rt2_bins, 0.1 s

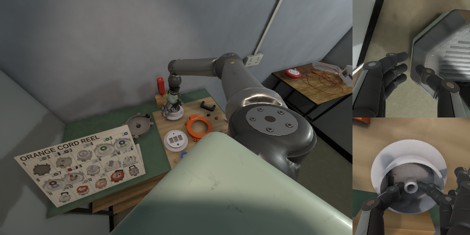R 545 -475 863, 1 7 -100, 11 99 7, 18, tips 0 -19 145, 23 81 144, 0 16 146, -23 78 145. L 121 283 435, 1 -1 -100, 1 -100 1, 13, tips 0 17 145, 23 -15 147, 0 -15 147, -23 -15 147. Base. Head -46 52. Camera 106 -56 1538, 43 -44 -79, -72 -70 0

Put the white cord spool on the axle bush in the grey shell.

0 131 135 131 128 128 142 249 128 128 128 128 127 128 128 128 128 128 128 128 128 128 128 128 128 128 227 128 128 128 128 128 128 128 128 128 128 128 128 128 128 128 128 128
